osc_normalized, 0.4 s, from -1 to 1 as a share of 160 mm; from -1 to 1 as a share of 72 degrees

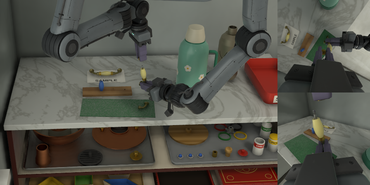R 218 58 107, 75 62 -24, 67 -72 20, 7. L 230 76 228, 11 -11 -99, -89 -45 -5, 15. Base. Camera -1371 81 1043, 85 0 -52, 2 -100 3

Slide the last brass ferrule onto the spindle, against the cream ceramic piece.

[0.000, 0.000, 0.000, 0.000, 0.000, 0.000, 1.00, -0.163, -0.013, 0.067, -0.040, -0.004, 0.001, 0.79, 0.000, 0.000, 0.000]
